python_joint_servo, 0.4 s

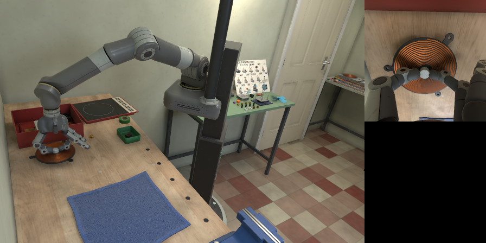R joints -70 64 -37 72 22 66 141, 503 513 916, 0 0 -100, -67 -74 0, 18, tips 0 -23 158, 30 122 160, 0 18 160, -30 123 159. Torso joints 862. Base. Camera -201 1317 1615, 19 -87 -46, -96 -27 12
arm.servo_j([-1.218, 1.125, -0.638, 1.253, 0.390, 1.152, 2.467])
arm.gripper.move(0.018)
arm.move_thumb(0.000, -0.023, 0.158)
arm.move_index(0.030, 0.122, 0.160)
arm.move_middle(0.000, 0.018, 0.160)
arm.move_ring(-0.030, 0.123, 0.159)
torso.move(0.862)
base.move(0.000, 0.000, 0.000)

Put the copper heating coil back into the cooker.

arm.servo_j([-1.202, 1.021, -0.678, 1.246, 0.291, 1.284, 2.419])
arm.gripper.move(0.003)
arm.move_thumb(0.000, -0.012, 0.152)
arm.move_index(0.030, 0.124, 0.158)
arm.move_middle(0.000, 0.000, 0.150)
arm.move_ring(-0.030, 0.125, 0.157)
